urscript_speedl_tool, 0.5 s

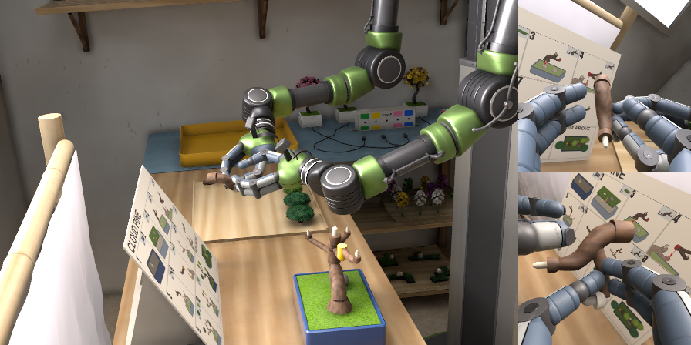R -90 497 1313, -54 45 -71, -84 -20 51, 0, tips 0 -8 142, 12 6 146, -12 9 147. L -63 463 1262, -94 14 30, 22 -41 88, 34, tips 0 26 145, 12 -25 147, -12 -25 146. Base. Camera 734, -2 34 94, 100 6 0

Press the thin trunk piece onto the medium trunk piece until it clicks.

speedl(in_tool([0.000, 0.000, 0.000, 0.00, 0.00, 0.00]), a=5) # right
rq_move(255) # right
set_thumb([0.000, 0.000, 0.000]) # right
set_index([0.000, 0.000, 0.000]) # right
set_middle([0.000, 0.000, 0.000]) # right
speedl(in_tool([-0.003, 0.001, 0.004, 0.06, -0.02, -0.19]), a=5) # left
rq_move(186) # left
set_thumb([0.000, 0.000, 0.000]) # left
set_index([0.000, 0.000, 0.000]) # left
set_middle([0.000, 0.000, 0.000]) # left
set_base([0.000, 0.000, 0.000])
